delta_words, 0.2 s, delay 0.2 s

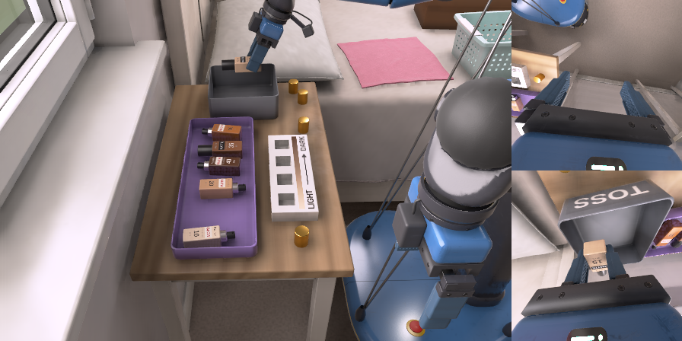R -19 525 978, -42 91 -2, 3 0 -100, 34. L 184 437 286, 0 100 0, 1 0 -100, 94. Base. Camera 626, -2 67 74, 100 2 0

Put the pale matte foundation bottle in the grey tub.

R down 34 close 34 L right 0 B500500500
